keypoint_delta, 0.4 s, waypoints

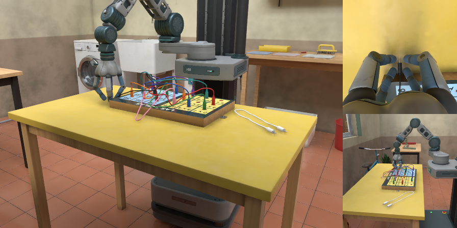R -268 320 1246, 0 100 0, 99 0 15, 32, tips 0 -25 157, 26 0 158, 0 26 158, -26 0 157. Base. Camera 349, 0 31 95, 100 1 0

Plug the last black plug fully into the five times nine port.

R503505498505500500496501498t500500500i500500500m500500500r500500500 B500500500
